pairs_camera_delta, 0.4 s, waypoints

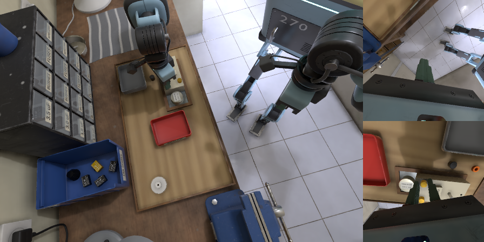R -60 -140 669, 9 35 93, -56 -75 34, 22. L 260 -42 468, 9 35 93, 58 -78 24, 0. Base. Camera 1532, -9 -34 -93

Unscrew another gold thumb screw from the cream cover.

R: position x=+0 y=+0 z=+0 rotation rx=+4.5 ry=+18.3 rz=+49.1 | L: position x=+0 y=+0 z=+0 grip=+1 | base forward=+0 left=+0 turn_left=+0.0
